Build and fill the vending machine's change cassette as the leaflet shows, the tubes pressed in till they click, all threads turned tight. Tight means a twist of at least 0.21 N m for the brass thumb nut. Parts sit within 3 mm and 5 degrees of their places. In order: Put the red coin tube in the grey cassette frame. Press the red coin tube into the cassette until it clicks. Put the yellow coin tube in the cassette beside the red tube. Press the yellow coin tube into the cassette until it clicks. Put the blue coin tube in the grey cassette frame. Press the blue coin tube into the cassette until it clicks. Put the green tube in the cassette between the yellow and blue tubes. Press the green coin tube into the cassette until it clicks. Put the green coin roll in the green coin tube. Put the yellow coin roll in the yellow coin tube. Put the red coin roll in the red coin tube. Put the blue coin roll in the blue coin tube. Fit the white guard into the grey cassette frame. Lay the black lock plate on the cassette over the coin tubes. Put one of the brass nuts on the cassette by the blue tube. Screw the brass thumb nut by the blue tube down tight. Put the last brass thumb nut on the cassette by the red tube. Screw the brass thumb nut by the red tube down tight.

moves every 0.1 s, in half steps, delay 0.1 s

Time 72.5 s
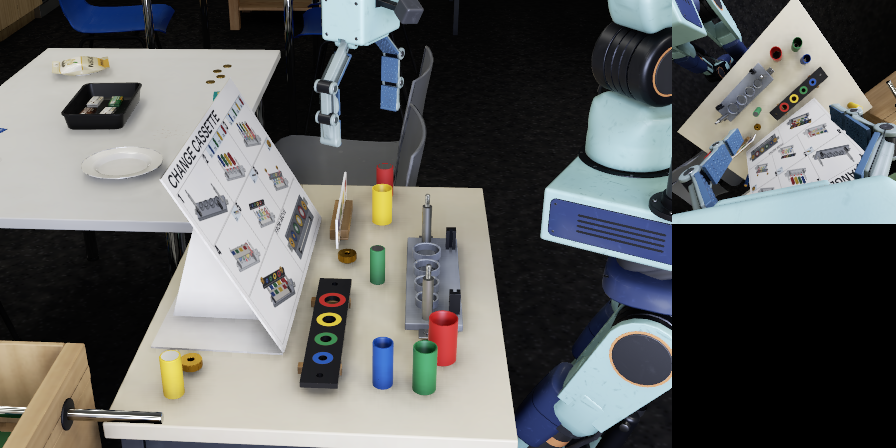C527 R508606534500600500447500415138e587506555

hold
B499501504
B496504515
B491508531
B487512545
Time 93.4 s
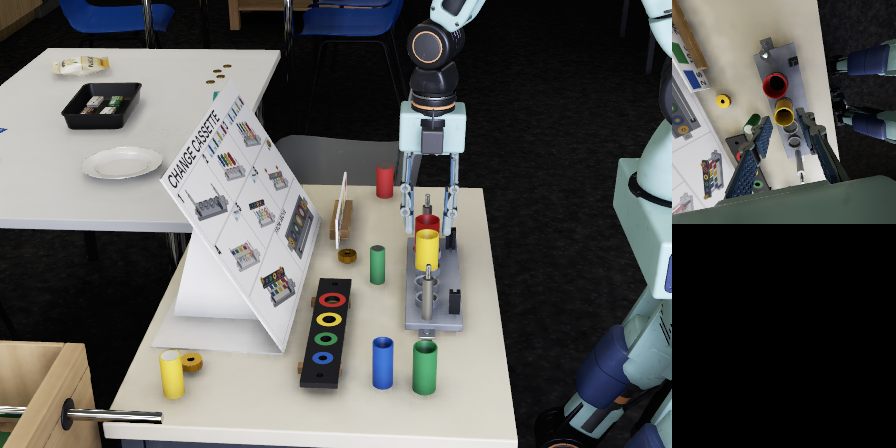C527 R534658569500600499600500491044e577514550

R500508500
R500510500
R500512500
R500516500
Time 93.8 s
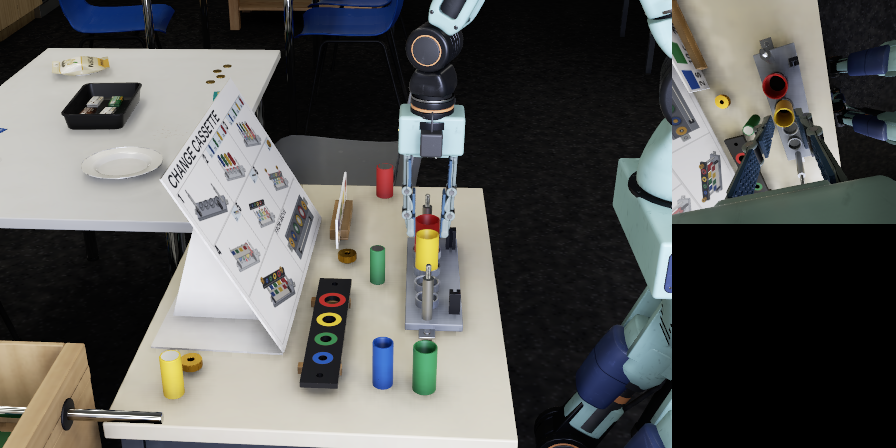C527 R534660569500600500600500492032e576515550

R495522502
R493526501
R490528502
R490532502
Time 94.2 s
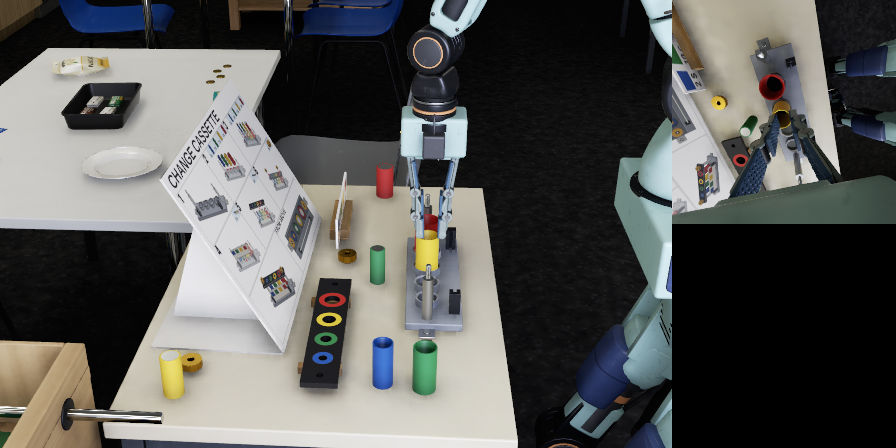C527 R535660569501600500600499491021e575515550

hold
hold
R495504502500500500500
hold
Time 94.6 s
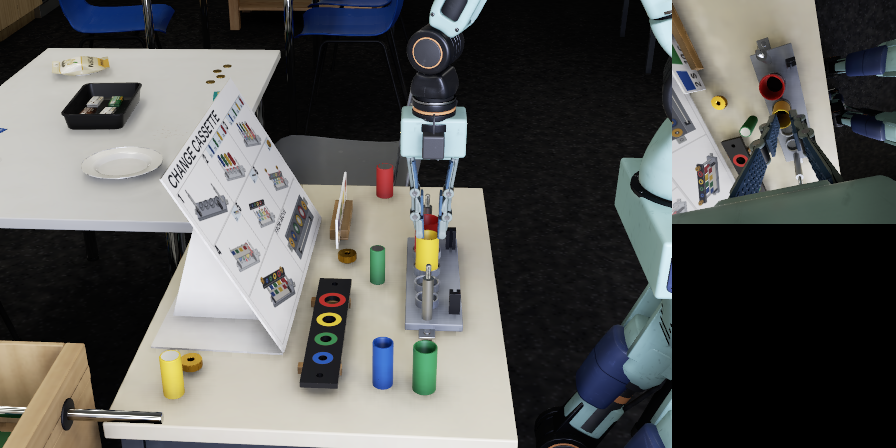C527 R535660569501600500600499491020e575516550

hold
R503504499
hold
R503502499
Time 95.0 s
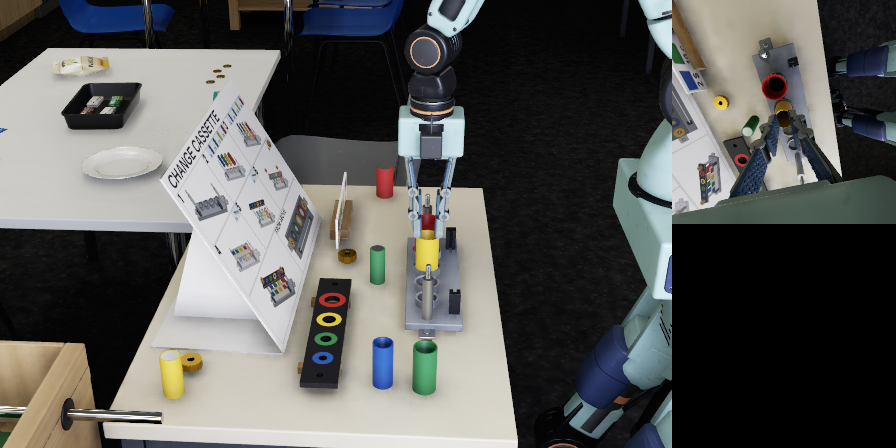C527 R534660569501600500600499492020e575515550

R503500499
R498490495
R491474487500496500500
R475472467500486500532
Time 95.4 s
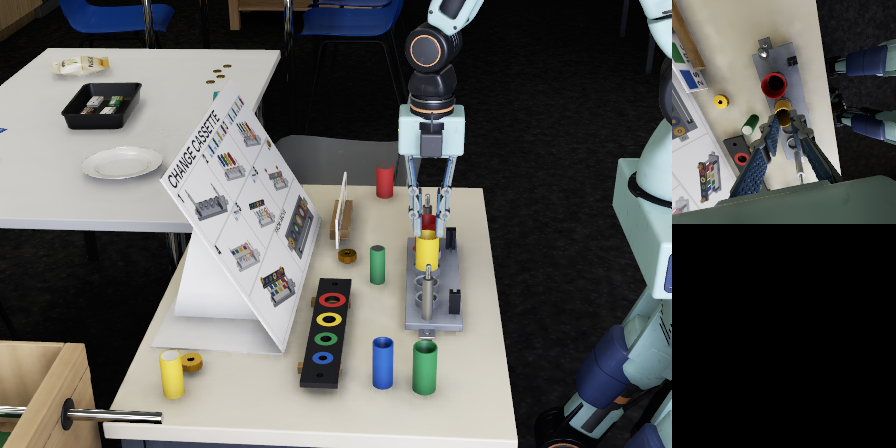C527 R534659569501600500600499491020e576515550

R455486440500476500500
R440496420500470500500
R439500413500470500500
R444502411500468500500
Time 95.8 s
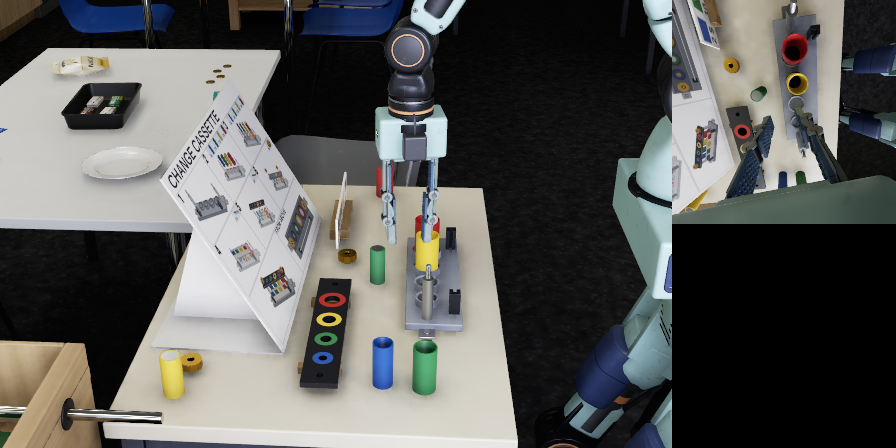C527 R524656555501600500599499510046e575515545

R450502407498468499500
R460500400497468501500
R469500398499466502500
R481500397499466502500
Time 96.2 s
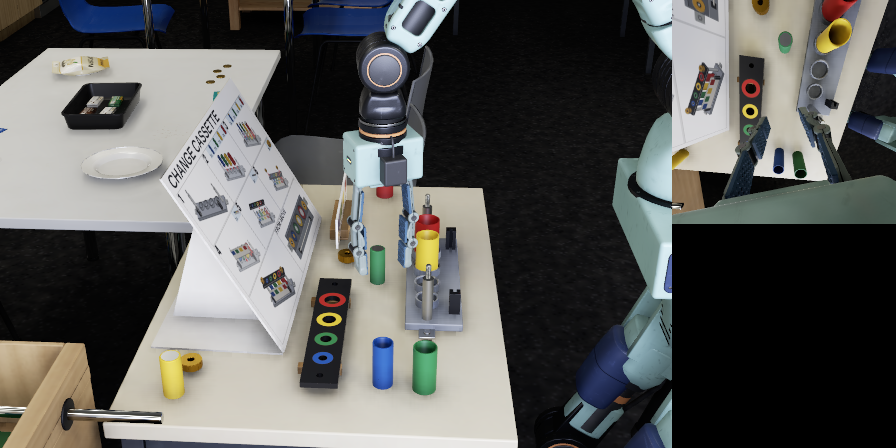C527 R514656534501600500594499534052e570517538

R491500393499468502500e491504456
R499500396499470502500e494504455
R502502398497468501500e493508462
R501506415498474499500e491510472
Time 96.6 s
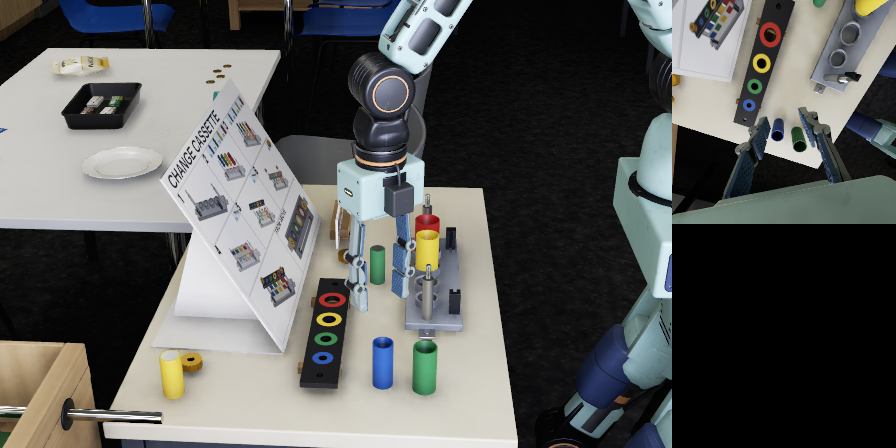C527 R513656511501600500583499556052e567519529

R500512441500484500500
R501514468497492501500
R501508487497496501500
hold
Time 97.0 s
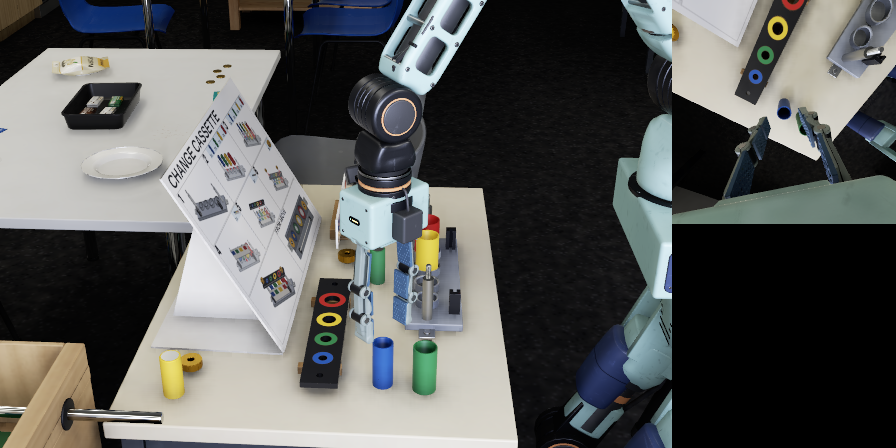C527 R514658499501600500576500565052e565521524

hold
hold
hold
R499518502500502500500
R498538504502502501487
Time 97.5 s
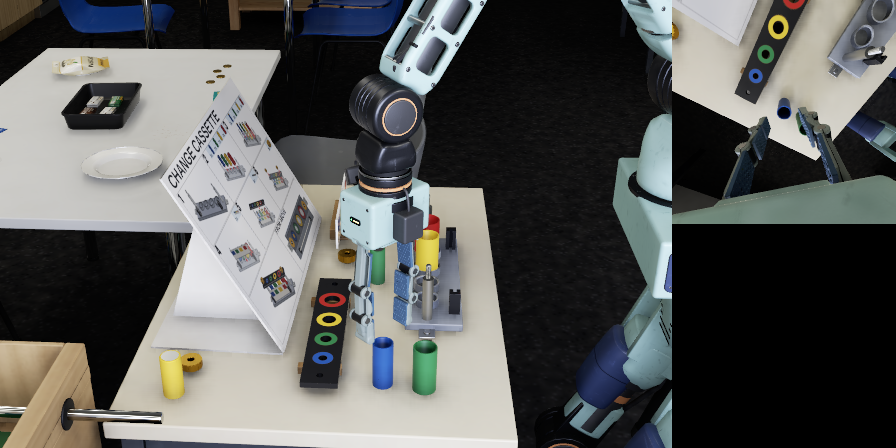C527 R514658499500600500576500565052e565521524

R498544504
R499538502
R500524500
R500508500
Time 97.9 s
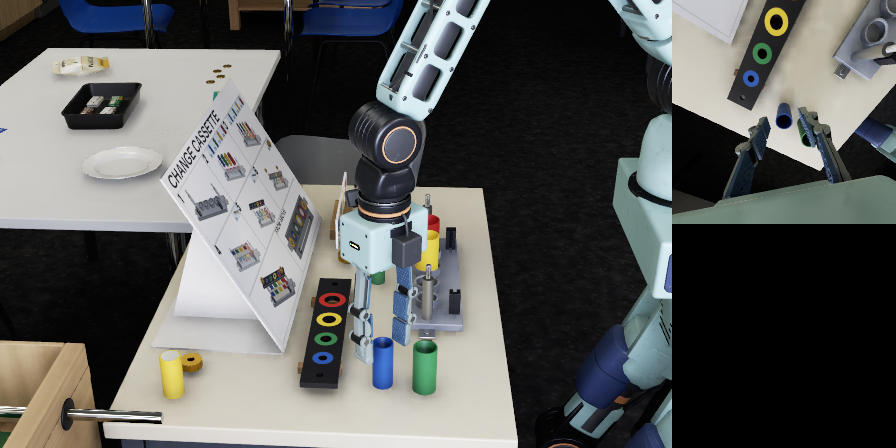C527 R514667500500600500576499565052e560525522

hold
R500498500500500500473
R500500500
hold
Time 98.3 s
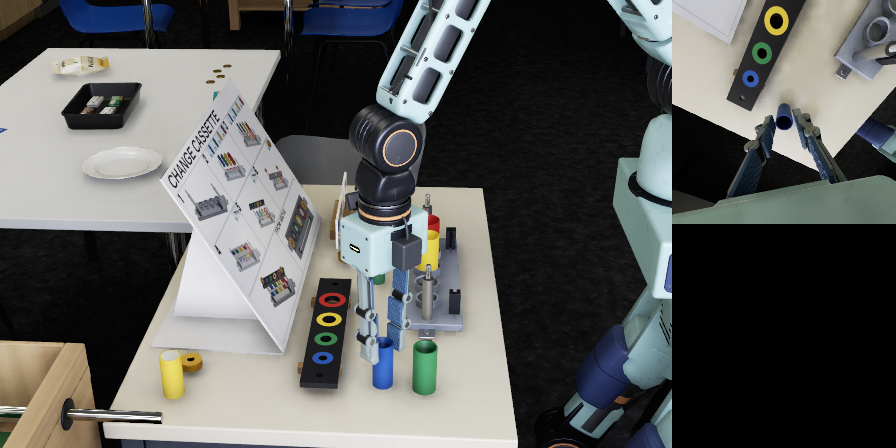C527 R513667500500600500576500565028e560526522

hold
hold
R500500500500500500494
hold
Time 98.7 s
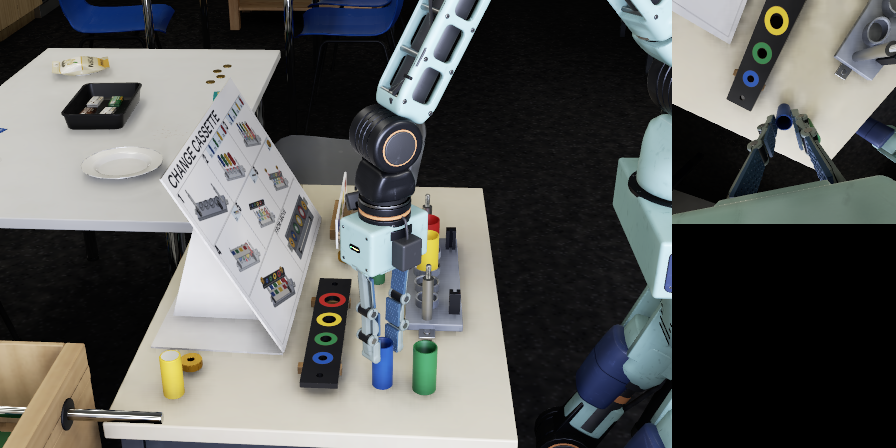C527 R514667500500600500576500565026e560526522

hold
R500480500
R500456504
R502438519500504500500
R504434535498508499500
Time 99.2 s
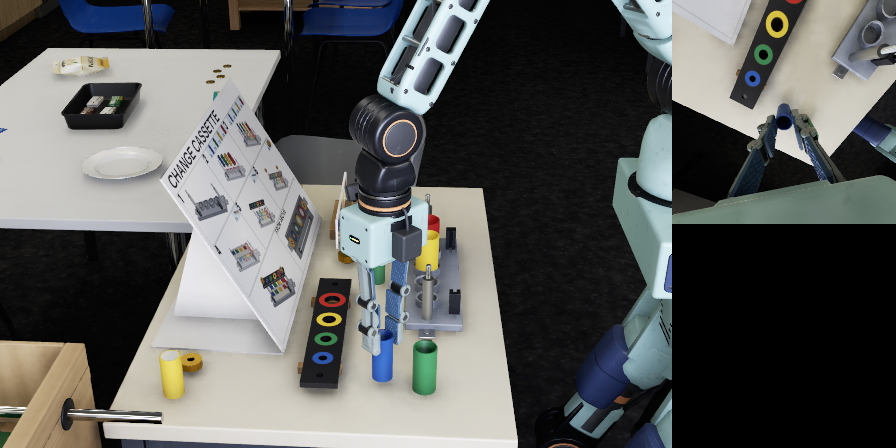C527 R513663500500600500576500565026e563523523

R505450548498518499500
R504472559500528500500
R505488571501534498500
R508496580501534498500
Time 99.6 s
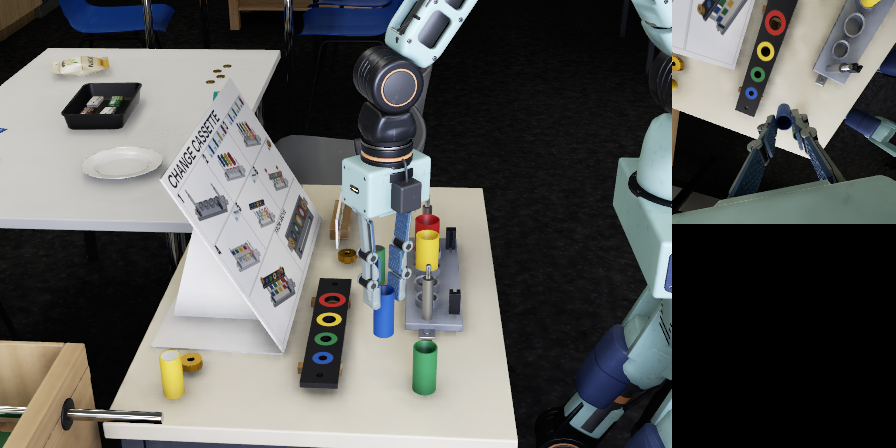C527 R514652510500600500584501554026e571517529

R508500580500534500500
R510500575502534501500
R514500566502534501500
R520500562502534501500
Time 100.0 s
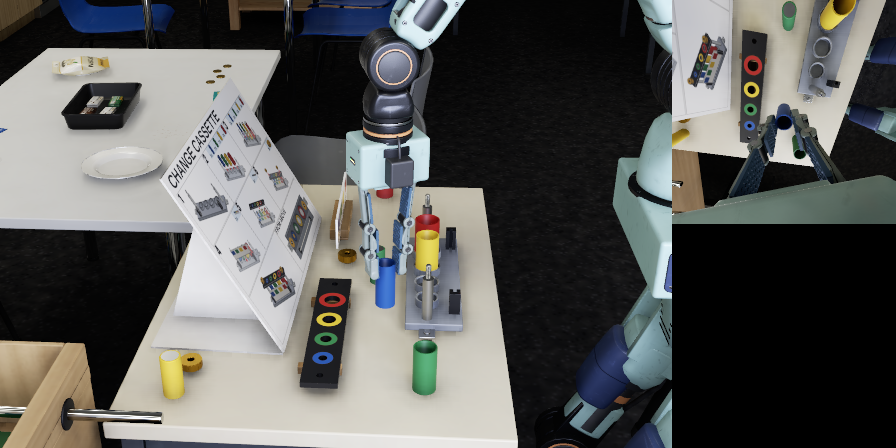C527 R516651527500600500595500530026e573515535

R537500563500534500500
R554502560501532498500
R560506547501532498500
R553514528501530498500e517492497
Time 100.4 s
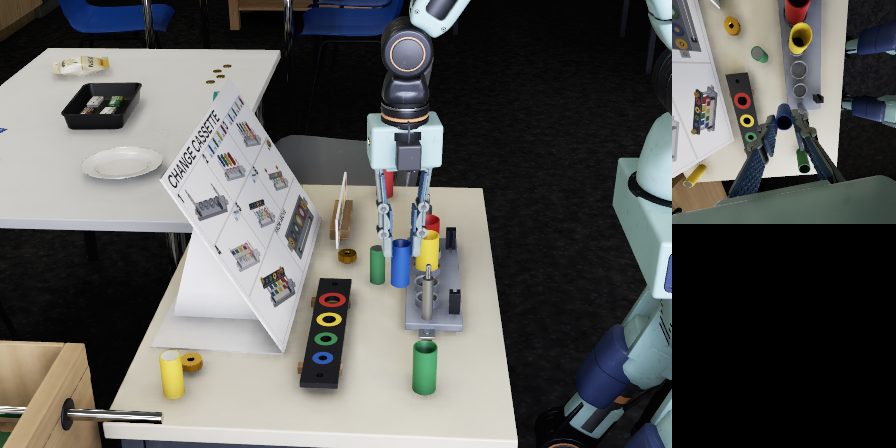C527 R523652541500600500600500506026e578513538

R537526515
R521534507501504498500
R509524504
R502508501
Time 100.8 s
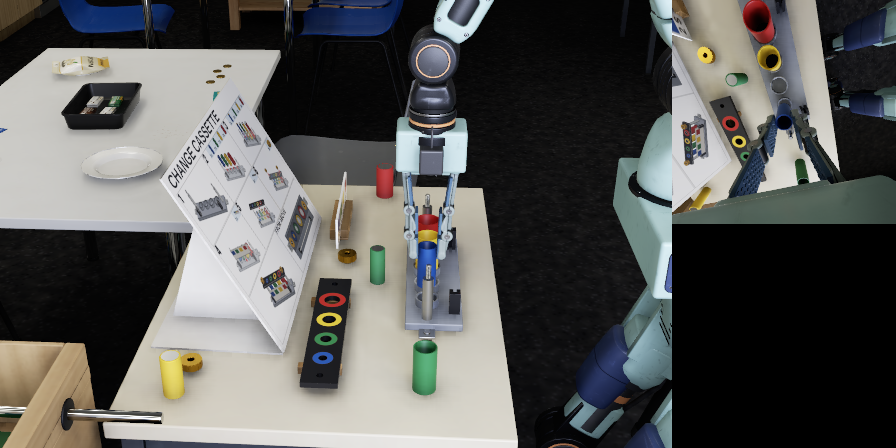C527 R532657545501600500600499492026e578513539

hold
hold
hold
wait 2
R499512502499500502500
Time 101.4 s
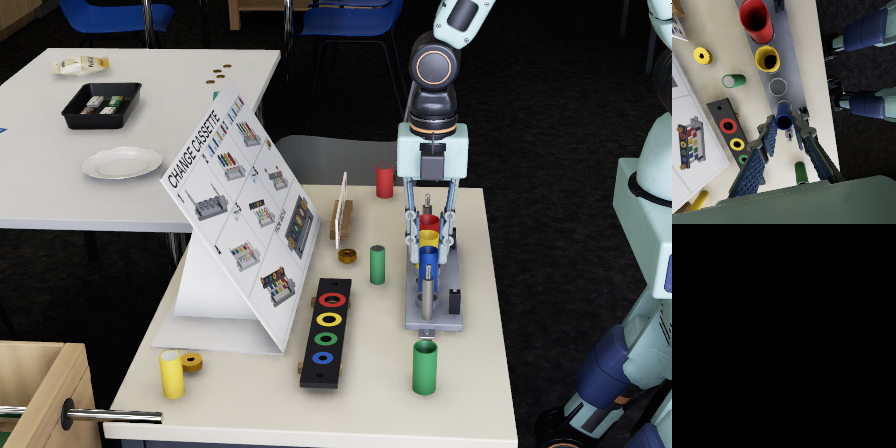C527 R532658545501600500600499492026e578513539

R499526502
R499530502499500502500
R500526500
R500518500
